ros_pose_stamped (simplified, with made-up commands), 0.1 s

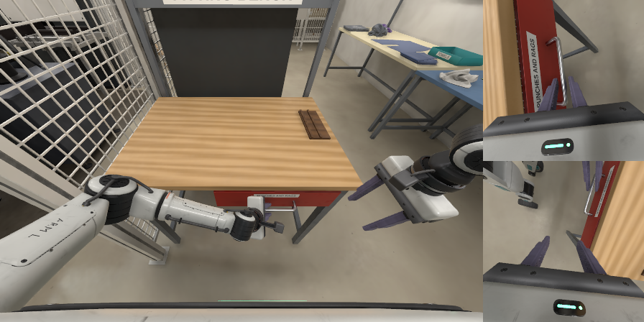R 334 -327 952, 8 10 -99, 99 9 8, 70. L 432 -107 749, 51 -41 -75, -83 0 -56, 27. Base. Head 0 49. Camera 148 0 1372, 66 0 -75, 0 -100 0
right_pose: {position: {x: 0.3338, y: -0.3273, z: 0.9519}, orientation: {x: -0.673, y: -0.737, z: -0.062, w: 0.005}}
right_gripper: {position: 0.0703}
left_pose: {position: {x: 0.4324, y: -0.1071, z: 0.7487}, orientation: {x: -0.619, y: 0.703, z: -0.345, w: 0.061}}
left_gripper: {position: 0.0268}
base: {forward: 0.0000, left: 0.0000, turn_left: 0.000}
head: {pan: -0.001, tilt: 0.850}

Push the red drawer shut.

left_pose: {position: {x: 0.4274, y: -0.1041, z: 0.7547}, orientation: {x: -0.619, y: 0.703, z: -0.345, w: 0.060}}
base: {forward: -0.0001, left: 0.0000, turn_left: 0.000}
head: {pan: -0.001, tilt: 0.849}
